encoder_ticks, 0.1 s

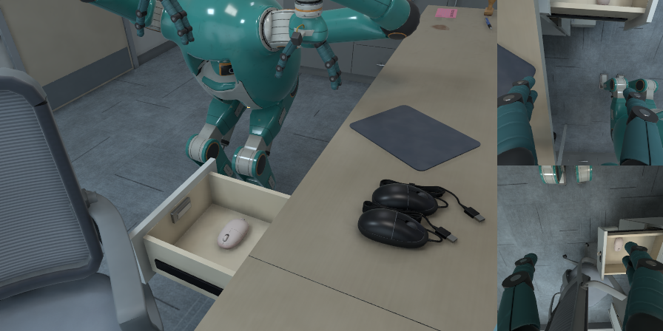R joints 156 32 -61 78 115 -115 0, 434 67 437, 0 0 -100, 0 100 0, 126, tips 0 -75 146, 12 74 147, -12 74 147. L joints -26 96 102 122 -61 116 -48, 327 403 335, 0 0 -100, 0 -100 0, 126, tips 0 75 145, 12 -74 147, -12 -74 147. Torso joints 188. Camera 1180 753 740, -69 -43 -58, -49 87 -6
3820,2411,1358,2932,3351,742,2046,126,0,-75,146,12,74,147,-12,74,147,1752,3137,3210,3433,1359,3366,1502,126,0,75,145,12,-74,147,-12,-74,147,188

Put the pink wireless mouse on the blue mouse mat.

3819,2411,1358,2932,3351,742,2045,126,0,-75,146,12,74,147,-12,74,147,1747,3159,3191,3419,1342,3345,1499,123,0,67,145,12,-66,147,-12,-66,147,188
